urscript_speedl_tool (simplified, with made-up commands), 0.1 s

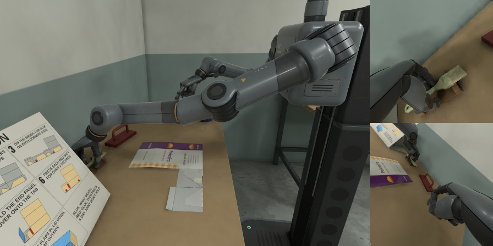R 6 300 1074, -17 98 -6, -92 -18 -36, 0, tips 35 77 95, 30 110 121, 6 40 65, -13 37 59. L -343 418 670, 1 100 0, 98 -1 -20, 29, tips 17 -24 124, 26 -69 124, 6 -69 125, -13 -41 67. Base. Camera 440, 0 37 93, 100 1 0

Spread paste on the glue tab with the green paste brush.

right: speedl(in_tool([0.000, -0.004, -0.002, 0.00, 0.00, 0.00]), a=5)
right: rq_move(255)
right: set_thumb([0.000, 0.000, 0.000])
right: set_index([0.000, 0.000, 0.000])
right: set_middle([0.000, 0.000, 0.000])
right: set_ring([0.000, 0.000, 0.000])
left: speedl(in_tool([0.000, 0.000, 0.000, 0.00, 0.00, 0.00]), a=5)
left: rq_move(181)
left: set_thumb([0.000, 0.000, 0.000])
left: set_index([0.000, 0.000, 0.000])
left: set_middle([0.000, 0.000, 0.000])
left: set_ring([0.000, 0.000, 0.000])
set_base([0.000, 0.000, 0.00])
